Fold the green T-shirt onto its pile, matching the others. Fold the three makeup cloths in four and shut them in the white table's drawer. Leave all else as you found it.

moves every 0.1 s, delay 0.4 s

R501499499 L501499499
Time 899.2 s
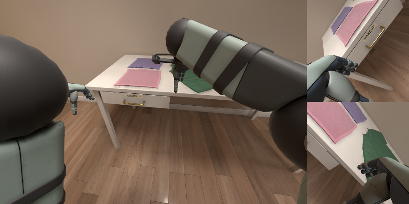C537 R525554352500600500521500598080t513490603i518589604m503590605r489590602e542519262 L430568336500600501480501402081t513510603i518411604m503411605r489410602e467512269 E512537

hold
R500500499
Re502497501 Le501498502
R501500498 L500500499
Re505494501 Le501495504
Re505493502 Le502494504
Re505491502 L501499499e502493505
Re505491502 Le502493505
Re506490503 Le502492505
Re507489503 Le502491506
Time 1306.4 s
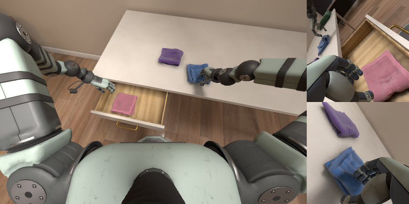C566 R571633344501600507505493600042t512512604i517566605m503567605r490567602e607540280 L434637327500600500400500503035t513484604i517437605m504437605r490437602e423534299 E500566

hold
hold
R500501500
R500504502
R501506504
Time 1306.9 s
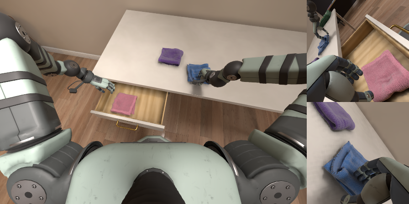C566 R571637347501600509516491598042t512512604i517566605m503567605r490567602e604541285 L434637327500600500400500503035t513484604i517437605m504437605r490437602e423534299 E500566

R501507506
R501508506
R500508505
R500508505
R501508505
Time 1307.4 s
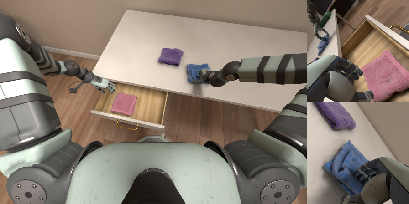C566 R571639348502600509515491598042t512512604i517566605m503567605r490567602e603543287 L434637327500600500400500503035t513484604i517437605m504437605r490437602e423534299 E500566

R501507504i500501500
R501507501r500501500
Rm500502501
Ri501503500m500503501
Ri501504501
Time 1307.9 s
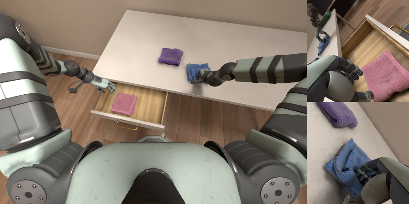C566 R571643352502600509515491598040t512512604i517565605m503565605r490566602e602546290 L434637327500600500400500503035t513484604i517437605m504437605r490437602e423534299 E500566

Rm500504502r500502500
R501505499t500502500i500500501m500501502r500499500
R502505500t500505500i500496500m500497501r500495500
R502505501t500505500i500495500m500496501
R502506501t500505500i500495500m500496501r500495500
R501506500t500504500i500496500m500496501r500496500
R501506500t500504500i500496500m500497501r500496500
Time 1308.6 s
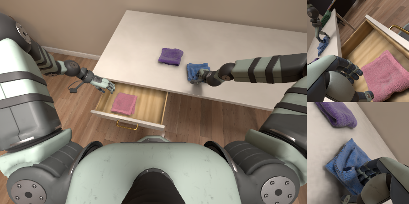C566 R572644353502599510515490598039t512513604i518564605m503564605r490566602e602546291 L434637328500600500400500503035t513484604i517437605m504437605r490437602e423534300 E500566

R502506500t500504500i500496500m500496501r500496500
Rt500505500m500497501r500496500
R501506499t500505500i500497501m500497501r500496501
R501506499t500505500i500497501m500496501r500496501
R502506499t500505500i500497501r500496500
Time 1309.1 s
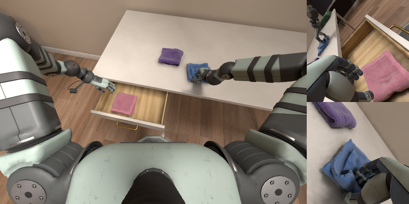C566 R572643355502599510516489598024t513519605i518556605m503556604r490558602e601546291 L434637328500600500400500503035t513484604i517437605m504437605r490437602e423534300 E500566

R502507500t500506500i500495500m500496501r500495500
R502507500t500507499i500494500m500496500r500494500
R502507500t500503499i500494500m500496500
Ri500494500m500496501r500494500
R502507498i500494499m500496501r500494500
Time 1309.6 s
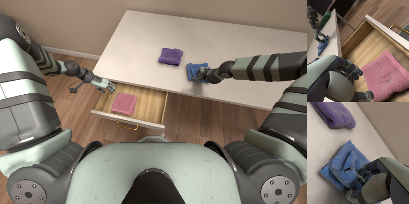C566 R572643356502599510515490598016t513522605i518551606m503551605r490552602e601546292 L434637328500600500400500503035t513484604i517437605m504437605r490437602e423534300 E500566

Ri500499499m500496500r500494500
Rm500495500r500494499
Rt501512497i500495498m500499499r500495499
Rt502525493i499488496m500496498
Rt504535486i498481492m501493496
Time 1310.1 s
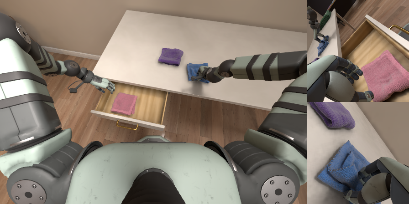C566 R573643358502599510515490598012t512520605i518544606m503545605r490545603e601546292 L434637328500600500400500503035t513484604i517437605m504437605r490437602e423534300 E500566

Rt505536484i498480490m501492496
Ri498479490m501491496r500498500
Rt505533484r501494497
Rm500490496
Rt506534483i498479489m499490495
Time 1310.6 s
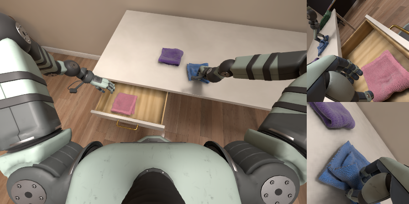C566 R573643358502599510515490598005t511526604i518543606m504544605r489541603e600546292 L434637328500600500400500503035t513484604i517437605m504437605r490437602e423534300 E500566

Ri498479489m499489495
hold
Rt506535483i498478489
hold
R501508496
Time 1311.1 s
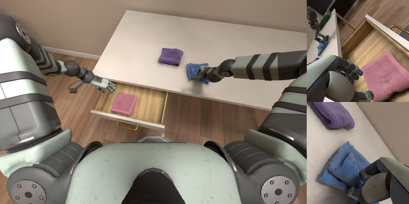C566 R573643358502599510515490598004t511526604i517542606m503543605r489539602e600546292 L434637328500600500400500503035t513484604i517437605m504437605r490437602e423534300 E500566

R501504496t506536483m501489495
R501499496
R501493496
R500486498t505536482
R500482500498500500500
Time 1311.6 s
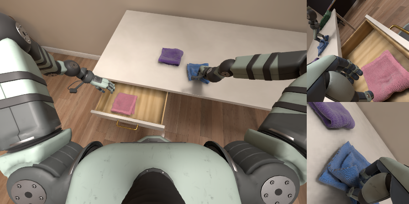C566 R573643358502600510515490598004t511526604i517542605m503543605r489539602e600546292 L434637328500600500400500503035t513484604i517437605m504437605r490437602e423534300 E500566

R500480502497500501500
R500480503i497479489
R501482504498500500500
R501486504498500500500
R500490502t505537482
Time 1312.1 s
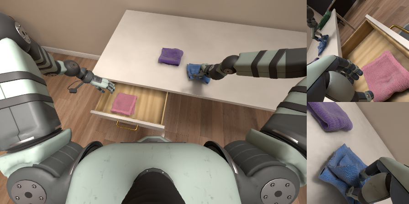C566 R573637357501600507515493599003t512526605i518541605m507543606r490537601e600541289 L434637327500600500400500503035t513484604i517437605m504437605r490437602e423534299 E500566

R500494500
R500498499
hold
Rm497488494
hold
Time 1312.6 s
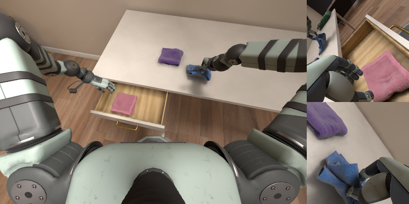C566 R573629359501600504516496599003t512526605i518541605m507543606r490536601e600537287 L434637327500600500400500503035t513484604i517437605m504437605r490437602e423534299 E500566

R500498500
R500492503499500500500i496479488 L499499499
R501484506 L497499500
R500476509499500500500e496492499 L495498500
R499470511498500500500e494491500 L495498500
R497467510498500500500 L494497500
